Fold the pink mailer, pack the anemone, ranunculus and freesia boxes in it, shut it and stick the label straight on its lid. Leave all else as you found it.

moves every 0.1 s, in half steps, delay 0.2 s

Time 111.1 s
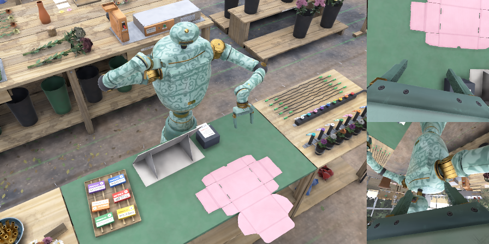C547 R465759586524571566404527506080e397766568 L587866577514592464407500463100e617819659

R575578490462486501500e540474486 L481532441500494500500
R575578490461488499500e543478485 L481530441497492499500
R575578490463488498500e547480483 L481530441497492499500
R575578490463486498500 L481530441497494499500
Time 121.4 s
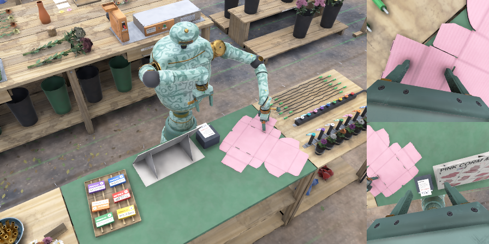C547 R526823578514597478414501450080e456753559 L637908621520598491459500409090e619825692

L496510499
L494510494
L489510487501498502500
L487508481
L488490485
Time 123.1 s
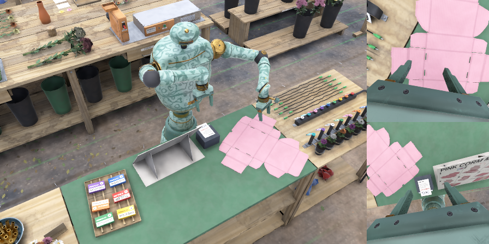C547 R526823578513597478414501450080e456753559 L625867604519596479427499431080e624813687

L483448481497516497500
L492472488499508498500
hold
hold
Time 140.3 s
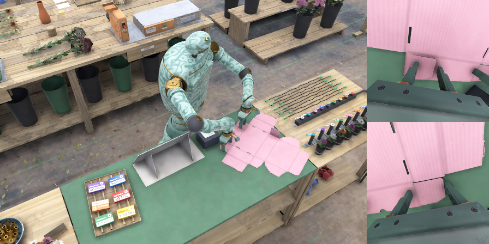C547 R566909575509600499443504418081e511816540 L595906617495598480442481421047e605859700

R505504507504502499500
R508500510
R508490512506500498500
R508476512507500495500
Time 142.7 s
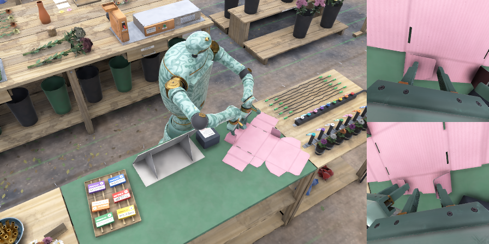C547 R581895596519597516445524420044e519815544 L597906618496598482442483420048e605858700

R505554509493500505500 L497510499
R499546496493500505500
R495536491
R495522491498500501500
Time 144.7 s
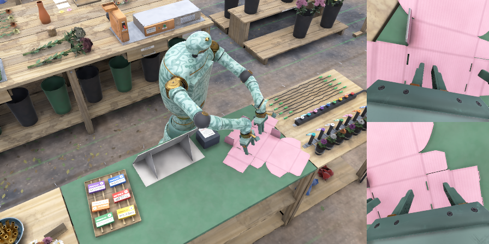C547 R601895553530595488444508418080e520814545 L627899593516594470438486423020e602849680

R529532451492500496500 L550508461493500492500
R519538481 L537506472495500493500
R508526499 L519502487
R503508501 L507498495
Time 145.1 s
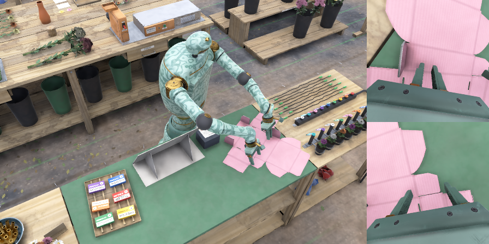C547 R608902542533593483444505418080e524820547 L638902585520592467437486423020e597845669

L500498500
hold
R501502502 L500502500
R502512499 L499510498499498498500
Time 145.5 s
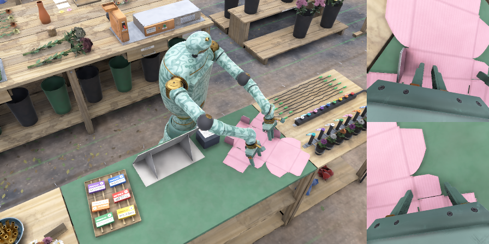C547 R608903542533593483443505418080e524820547 L639901584521592466437487423020e596844668

R503524497499498498500 L499520496
R504528494 L499526496500498500500
R504526494499498498500 L498526494500498500500
R501516497 L500526494500496500500
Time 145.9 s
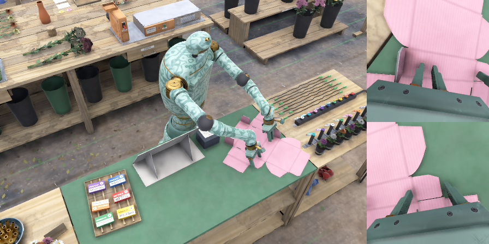C547 R609907541534593483444505417080e525823548 L639905584522592467438487423020e594844666

R502510499 L501524496
R506510504 L501524497
R510510511 L499524498
R514508516
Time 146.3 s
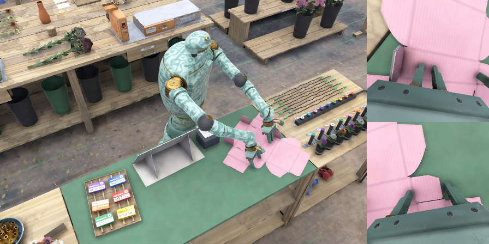C547 R609908541535592482445505417081e526825549 L639907583524591467439488422020e590842662

R516508520
hold
hold
hold
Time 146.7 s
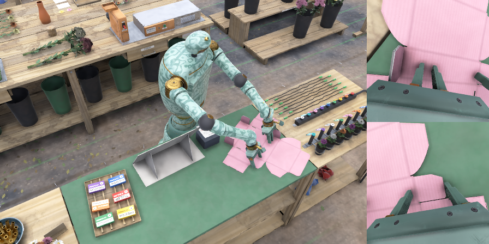C547 R610908543534592482444504417082e528825550 L639907583524592468439488421021e590842661

R509498507506498498500
R512484509
R514464514509496495500
R516450520513494493500
R524444532514494491500
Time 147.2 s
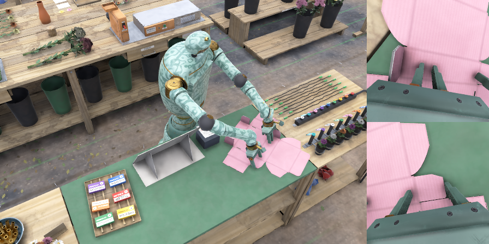C547 R611906543534592483445505417083e527823549 L639907583524592468439489421021e590842661

R533442546514494491482
R542454559516492490500
R550476569519490489469 L499524496
R549516567516492492500
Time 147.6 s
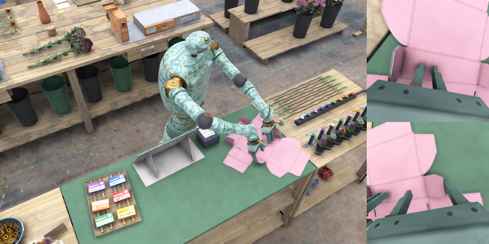C547 R614892548540591490448513416066e526817548 L639907583524592468439489421021e590842661

R544544559
R534566541503500501500 L500524500499500503500
R526574527495504504500 L500524500
R515560514493504505500
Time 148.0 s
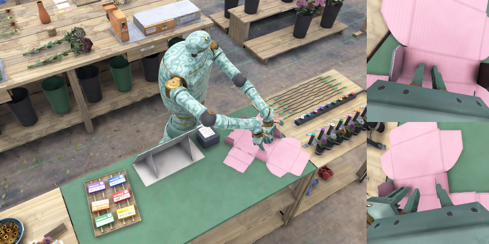C547 R623894562543590498452521415045e533822554 L639907583524592468439488421020e590842661

R504548501495504504500
R499530492
hold
R501510496500500500500
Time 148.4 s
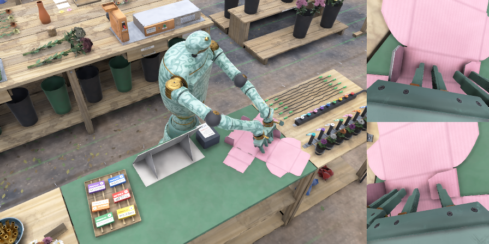C547 R625905565541591493449517416044e537827559 L639907583524592468439488421020e590842661

hold
hold
R495488487503500503500 L499522498
R486466479504498505509 L499520498
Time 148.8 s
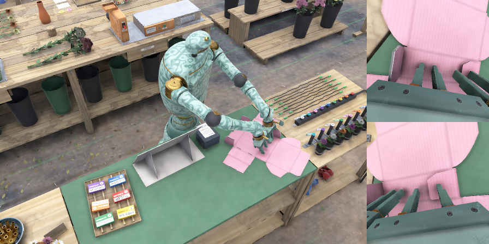C547 R625905565541591493449516416044e537827559 L639907583524592468439488421020e590842661

R471446483505500507500 L499518498
R449442495506500511509 L497514499
R429450508505502515500 L496510499
R414466522502502516500 L494504500
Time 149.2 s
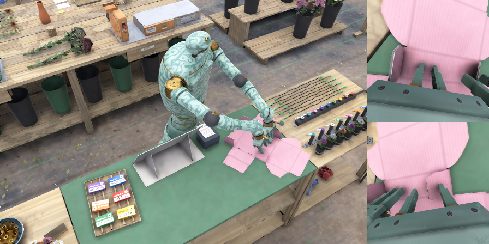C547 R620897562538592495449516416062e531819553 L639907583524592468439488421020e591843662

R408476528493504511500 L487486507499500503500
R405480532486504503500 L476466517501500504521
R403480532483504500500 L456460539512498509500
R405482532483504500500 L442470557521498516532e530508542
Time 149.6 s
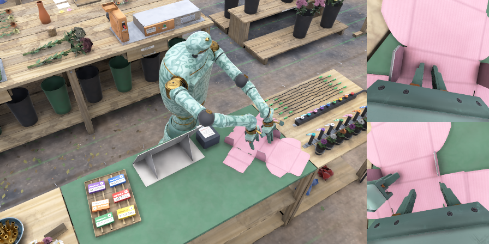C547 R603890566530595492446511417062e522809546 L637905583523592468440488421021e595846668

R405486532484504497500 L453486576525496517500e528508543
R406490535486504496500 L476500589526496514518e527508546
R408496539490502495500 L502512584522498509500
R416504538492502494494 L516522569517498507500
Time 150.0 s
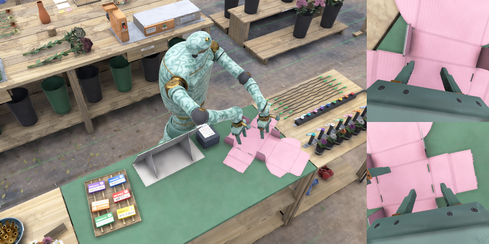C547 R583886572532593480444502417062e514803543 L628900596515597481442494419080e601848678

R442522527496500495500 L515530541
R471540514497500497494 L507536521504500501500
R497548503 L503538508
R510542499500500500475 L501534502
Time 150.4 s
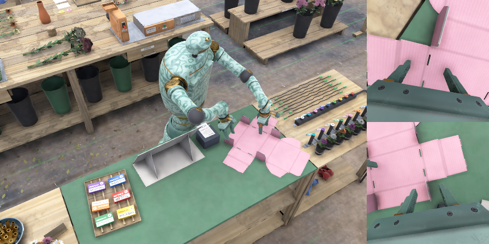C547 R569889579536590476443501418050e512804542 L630905608512599491444499417084e603850683

R510524499500500500500 L498524501
R506510500500500500475
R507502502
hold
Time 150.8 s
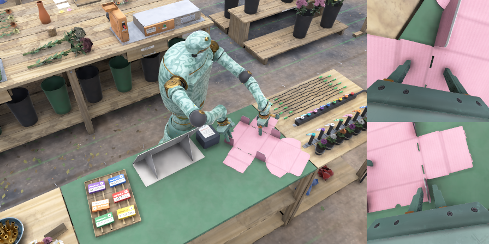C547 R570896579537590475443500418011e515808542 L631908609513599491443500418084e602851682

R502502499
hold
hold
R505502496505500507500
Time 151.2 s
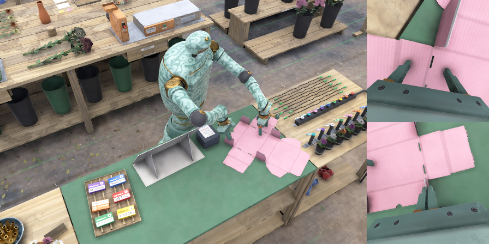C547 R570896580537590475443500418003e515808543 L631908609513599492443500418084e602851682

R510502492510500516500
R513504489514502522500
R518506485518502527500
R521508482520502531500
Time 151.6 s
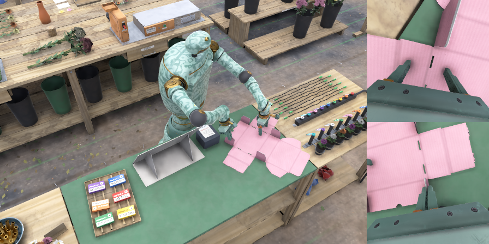C547 R571895579528594481444500417003e515807542 L631908609513599491443500418084e602851682

R523512481519502529500
R528516477517502524500
R535520473512502515500
R547528464
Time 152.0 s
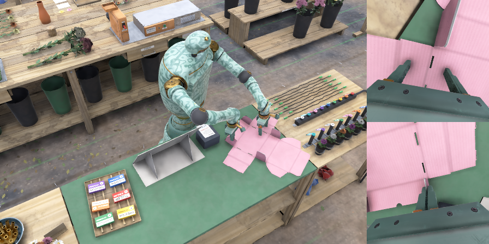C547 R574894577506600496443500418003e517806544 L631908609513599491443500417084e602851682

R556538459496500495500
R554548462491502486500
R547556466488502483500
R539558471
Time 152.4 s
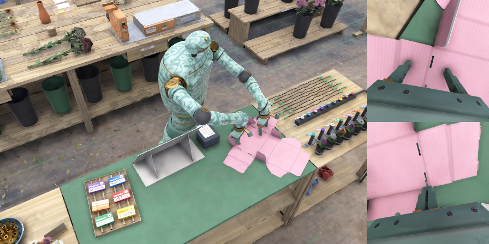C547 R583897571505600497443500417003e522809546 L631908609513599491444500417084e602851682

R530556477497502497500
R521548482505502507500
R513540489510502516500
R506530494510500516500
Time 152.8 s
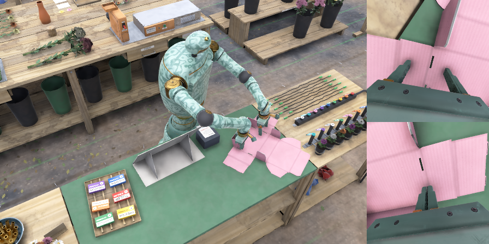C547 R589904567505600497443501418003e526815548 L631908609513599491444500417084e602851682

R505524496506500511500
L499522503497500497500
L498522501492500490500
L499522503488500483500
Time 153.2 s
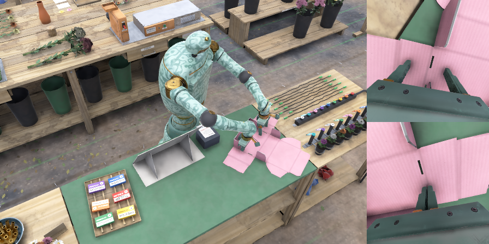C547 R590907566495600504443500418003e530818551 L631908609514599491444500417084e602852683

L499522503484500478500
L499522503483500476500
L499522503483500476500
L499522503483500476500
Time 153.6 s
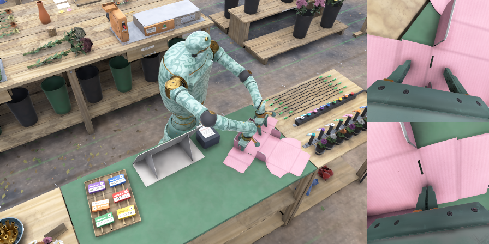C547 R590906566495600504443500418003e530818551 L631907609530593480444500417084e604856691

L499522503484500480500
L497524503488502485500
L494524502492502488500
L495524504494502489500
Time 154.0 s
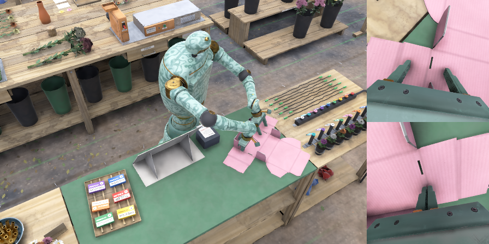C547 R590907566495600504443501418003e530818551 L631907608542586471444499417084e604859696

hold
hold
R502510499497500497528
hold
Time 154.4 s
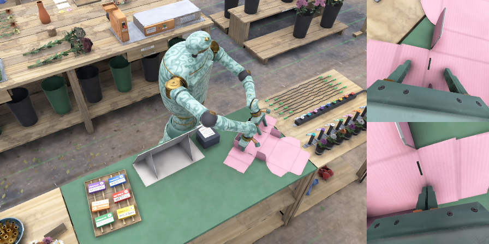C547 R590907566495600504443501418003e530818551 L631907608543585470444499417084e604860697

hold
hold
R502494499
R499476498499500496500
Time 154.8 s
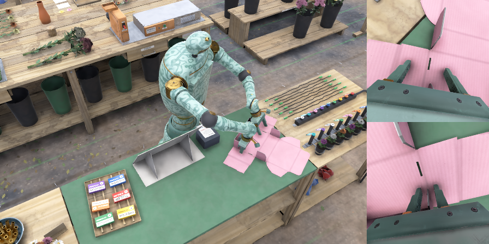C547 R590908566496600503443500418031e530819551 L631907608543585470444499417084e604860697

R496450499496498495500
R494426500495498493500
R497412497495498491507
R519422483492498488500
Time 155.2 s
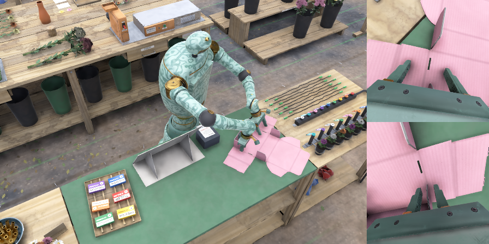C547 R589899566499600501444500417031e526812549 L631907608543585470444499417084e604860697

R547446464492498488510
R570472452492500488500
R582488443491500486509
R582500443491500486500
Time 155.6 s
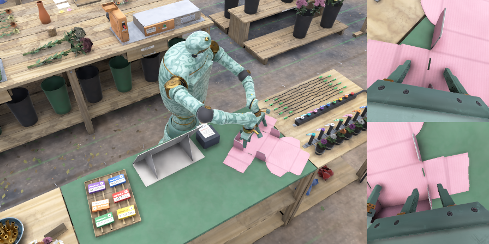C547 R597886559508600495445500417048e526806549 L630907608543585470444499417084e604860697

R577510447491500486496
R561526462492500490500
R543544476495500493495
R526550489497500497500
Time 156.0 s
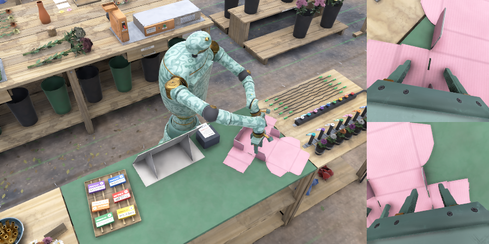C547 R612888549516598490445500417053e534812555 L630907608543585470444499417084e604860697

R516546497497500499476
R509530501
R505512502500500500477
R503502503
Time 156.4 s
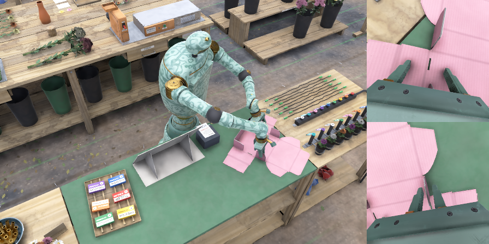C547 R616897548518598488445500417024e538819559 L630907608543585470444499417084e603860697

R503502501
hold
hold
hold
R497500499495500493500
